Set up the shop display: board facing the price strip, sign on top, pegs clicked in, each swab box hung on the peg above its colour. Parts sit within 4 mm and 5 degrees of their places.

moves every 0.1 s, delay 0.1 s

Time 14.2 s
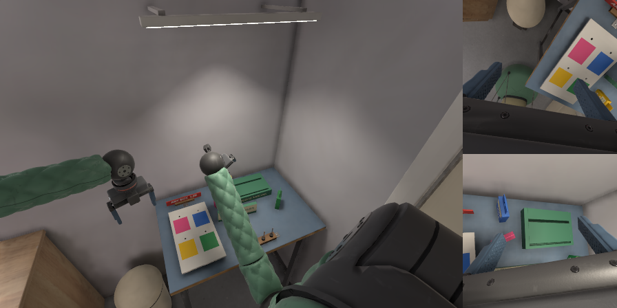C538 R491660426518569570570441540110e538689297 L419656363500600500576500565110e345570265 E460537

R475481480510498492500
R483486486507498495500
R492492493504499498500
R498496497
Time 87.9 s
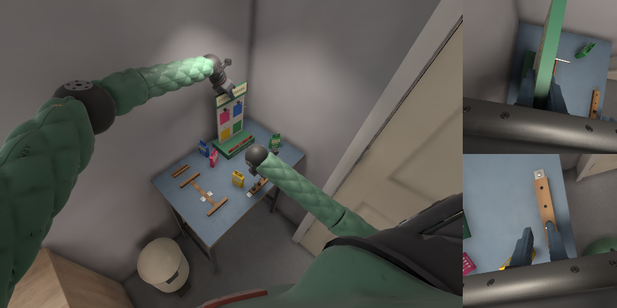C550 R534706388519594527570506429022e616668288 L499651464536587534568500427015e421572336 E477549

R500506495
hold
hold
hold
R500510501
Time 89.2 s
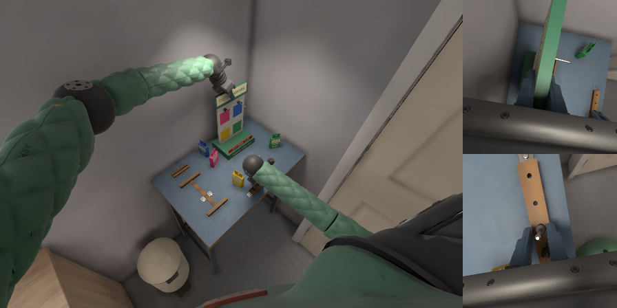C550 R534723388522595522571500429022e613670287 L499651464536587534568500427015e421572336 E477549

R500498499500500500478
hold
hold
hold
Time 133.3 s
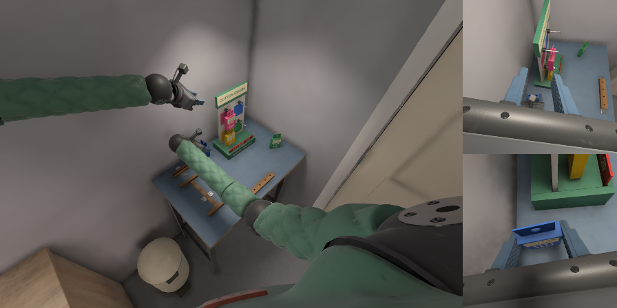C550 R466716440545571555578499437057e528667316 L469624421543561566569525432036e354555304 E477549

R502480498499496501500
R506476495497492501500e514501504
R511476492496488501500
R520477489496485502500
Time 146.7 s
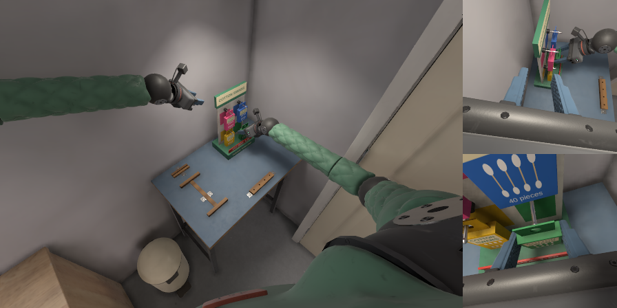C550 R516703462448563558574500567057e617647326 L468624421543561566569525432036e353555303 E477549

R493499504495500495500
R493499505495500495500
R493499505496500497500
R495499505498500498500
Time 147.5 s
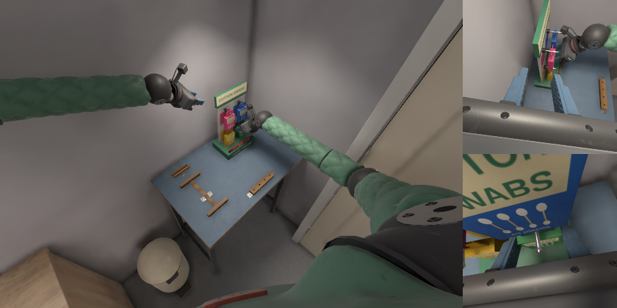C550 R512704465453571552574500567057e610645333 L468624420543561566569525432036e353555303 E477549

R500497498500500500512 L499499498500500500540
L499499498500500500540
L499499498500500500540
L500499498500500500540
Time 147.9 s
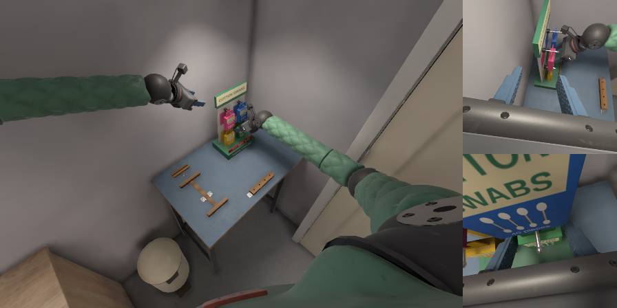C550 R512703465453571552574500567069e610645333 L468624420543561566569525432063e353554303 E477549

L500498498500500500536
hold
hold
hold
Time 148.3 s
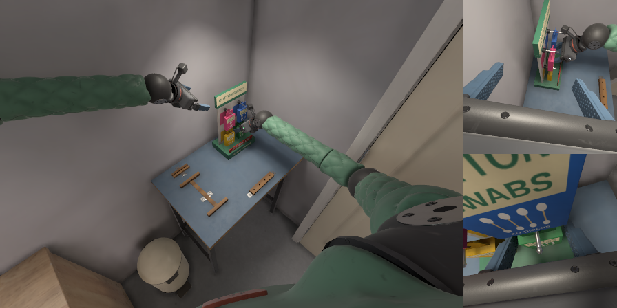C550 R512703465453571552574500567069e610645333 L468624420543562566569525432110e353554303 E477549

R500497498
R504491493
R509483487
R512480486
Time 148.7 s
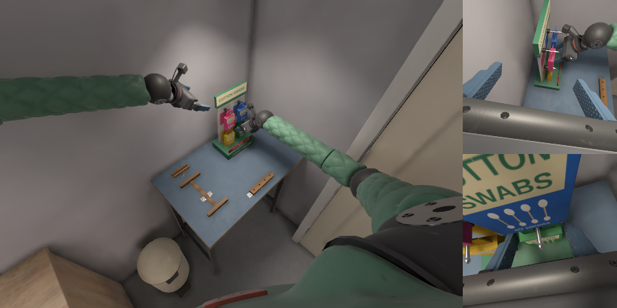C550 R514701464453571552574500567069e612645332 L468624420543562566569525432110e353554303 E477549

R512482486
R512487485
R513493482
R518497477
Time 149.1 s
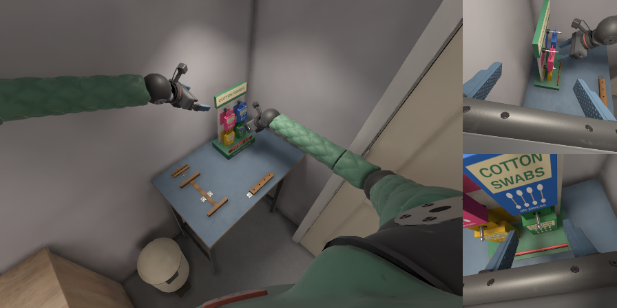C550 R519695458453571552574500567069e620642329 L468624420543562566569525432110e353554303 E477549

R523499474500500500540
R521501476500500500540
R514501483500500500540
R507500491500500500529
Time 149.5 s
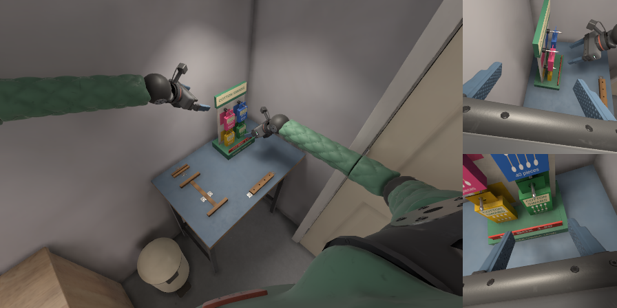C550 R528696449453571552574500567092e631640322 L468624421543562566569525432110e353554303 E477549

hold
hold
hold
R500498498
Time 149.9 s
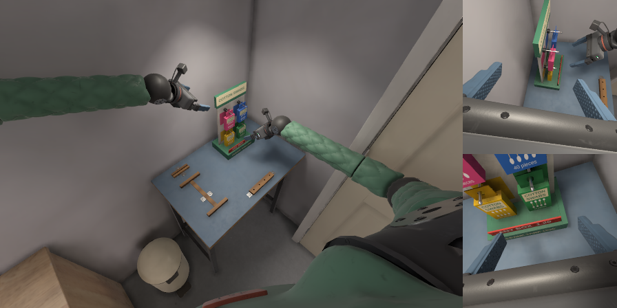C550 R529696448453571552574500567110e633639320 L467624421543562566569525432110e353554303 E477549

hold
R500497498
hold
hold
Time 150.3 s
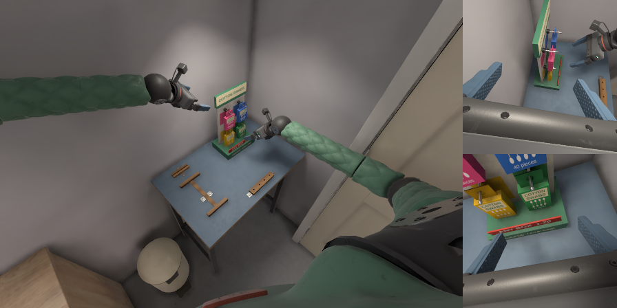C550 R529696447453571552574500567110e633639320 L468624421543562566569525432110e353554303 E477549

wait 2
L499499498
L499498497
L499498497
hold
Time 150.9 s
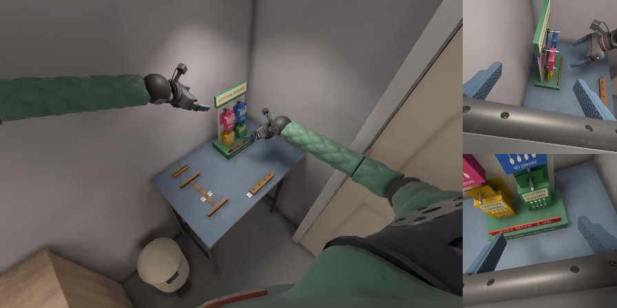C550 R529696447453571552574500567110e633639320 L467624420543562566569525432110e352554303 E477549

hold
hold
hold
hold
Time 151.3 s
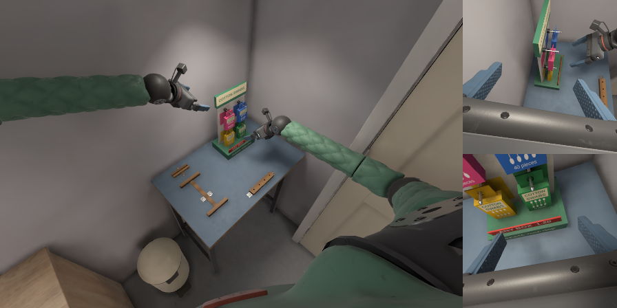C550 R529696448453571552574500567110e633639320 L467624421543562566569525432110e352554303 E477549

hold
hold
hold
hold
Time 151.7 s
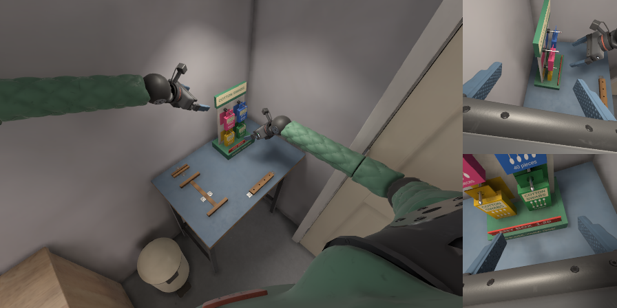C550 R529696448453571552574500567110e633639320 L467624420543562566569525432110e352554303 E477549

done
